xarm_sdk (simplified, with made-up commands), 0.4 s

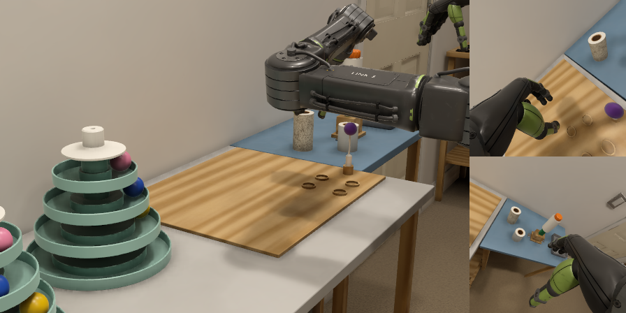R 477 -318 293, 0 0 -100, 100 0 0, 96, tips 15 -12 123, 21 106 124, 4 106 125, -13 107 122, -28 104 102. L 552 47 173, -1 1 -100, -98 -17 1, 42, tips 15 -19 125, 24 -75 126, 6 -75 126, -10 -40 66, -22 -39 60. Base. Camera -483 1141 543, 73 -62 -30, -65 -76 1
right.set_servo_cartesian([477.4, -318.3, 293.1, -179.8, -0.1, 89.9])
right.set_gripper_position(850)
right.move_thumb(14.9, -12.0, 123.1)
right.move_index(21.1, 105.6, 124.2)
right.move_middle(3.9, 106.3, 125.3)
right.move_ring(-12.5, 106.7, 121.6)
right.move_little(-28.1, 104.3, 102.2)
left.set_servo_cartesian([552.2, 47.4, 172.6, 179.7, 0.4, -80.0])
left.set_gripper_position(368)
left.move_thumb(15.3, -18.6, 124.7)
left.move_index(23.7, -75.3, 126.0)
left.move_middle(6.1, -75.0, 125.6)
left.move_ring(-9.7, -40.1, 66.3)
left.move_little(-21.6, -39.0, 59.6)
base.move(0.0, 0.0, 0.0)

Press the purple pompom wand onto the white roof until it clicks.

right.set_servo_cartesian([477.3, -318.2, 293.8, -179.9, 0.0, 90.0])
left.set_servo_cartesian([529.8, -44.6, 160.5, 179.7, 0.3, -79.7])
left.set_gripper_position(370)
left.move_thumb(15.4, -18.5, 124.7)
left.move_index(23.6, -75.5, 126.0)
left.move_middle(6.0, -75.0, 125.7)
left.move_ring(-9.8, -40.1, 65.7)
left.move_little(-21.2, -39.1, 59.1)
base.move(0.1, 0.1, 0.0)
